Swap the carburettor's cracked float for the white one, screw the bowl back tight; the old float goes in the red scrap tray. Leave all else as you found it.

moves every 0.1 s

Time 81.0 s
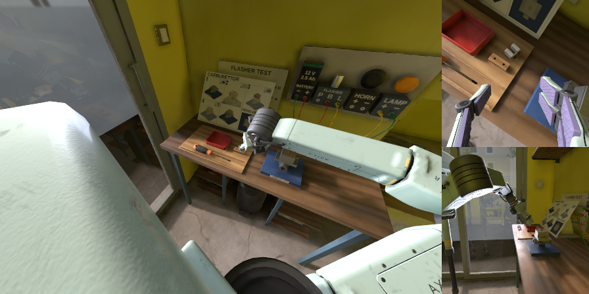C544 R534606359511582557599484504076e594552267

R548496479514523504500
R548496479514523504500
R547496480514522504500
R544497481513521504500
R538497483511519504500
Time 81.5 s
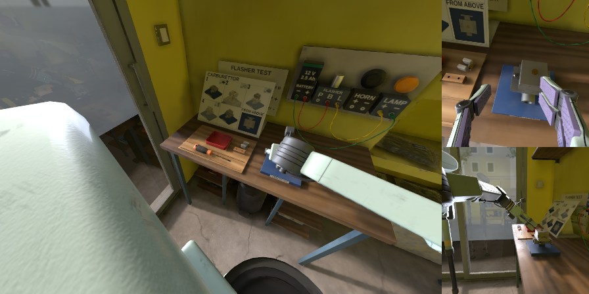C544 R559604349530568567593496462076e599560240

R528498488508514502500
R516499493504508501500
hold
R501500500
hold
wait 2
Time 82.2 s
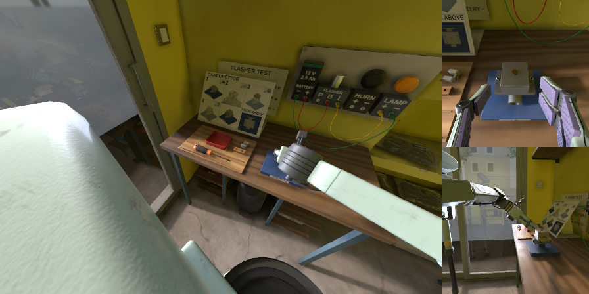C544 R564603346536565568588500453076e599563234

R503506507
R507512514
R508515517500499500500
R507513515
R505511512
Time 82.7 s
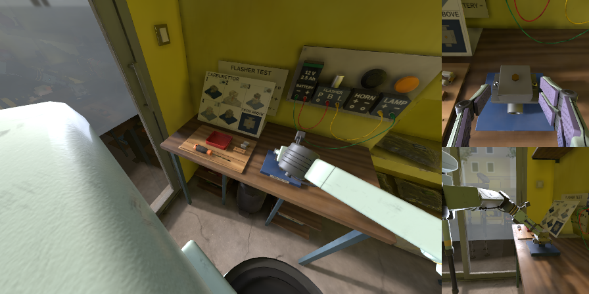C544 R567608352535565568589500454076e600567238

R505509510
R503506506
hold
hold
hold
R500500500500500500460
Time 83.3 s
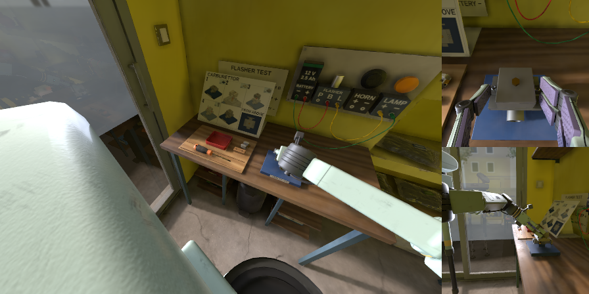C544 R569611355535565568589500454076e600569240

R500500500500500500460
R500500500500500500460
R500500500500500500460
R500500500500500500460
R500500500500500500460
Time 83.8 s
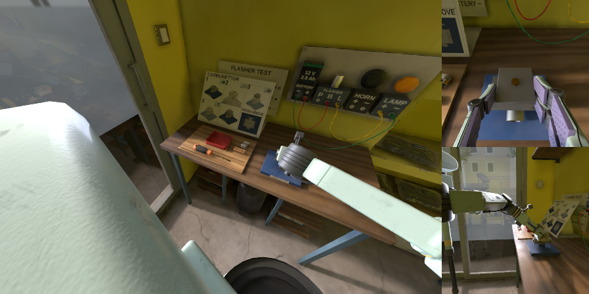C544 R569611355535564568589500454056e600569240

R500500500500500500490
R500500500500500500490
R500494500500500500490
R500484500
R500477500
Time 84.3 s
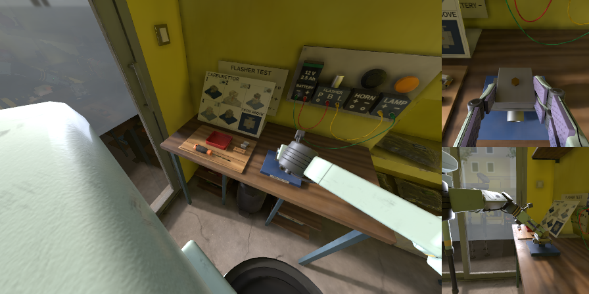C544 R569608355535564568589500454056e600567240

R500478500
R500484500
hold
hold
R500500500
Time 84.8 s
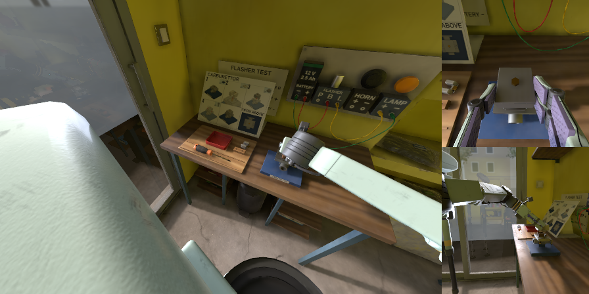C544 R569601355535565568589500454056e599564239

hold
hold
R514500497e499500487
R528500494e499503474
R540500491e498507465
R545500490e496507466
